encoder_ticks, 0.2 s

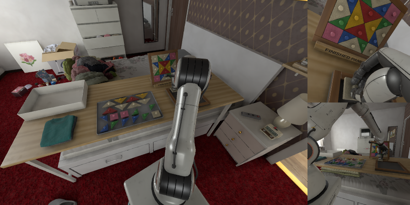R joints 42 33 90 9 21 -26, 628 -460 72, 2 -3 -100, 83 -56 3, 5, tips 22 53 177, 34 79 178, 9 80 178, -14 59 86, -31 57 77. Torso joints 460. Base. Camera 11 114 728, 60 -35 -72, -50 -86 0
2525,2427,3076,2155,2284,1753,5,22,53,177,34,79,178,9,80,178,-14,59,86,-31,57,77,460,0,0,2048

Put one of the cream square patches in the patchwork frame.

2522,2442,3078,2151,2268,1764,0,22,58,175,33,76,177,9,77,177,-14,59,86,-30,57,77,460,0,0,2048
